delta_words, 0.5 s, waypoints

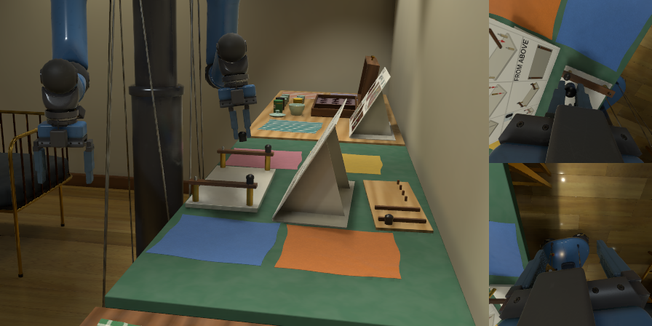R -391 375 1265, 0 100 0, -100 0 -5, 94. L -1 324 1509, 14 98 -16, -99 14 -2, 21. Base. Camera 1338, 0 26 97, 100 -2 0

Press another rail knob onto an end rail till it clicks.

R right 0 L left 103 down 66 away 32 tipaway 3 cw 1 tipleft 6 close 21 B500500500
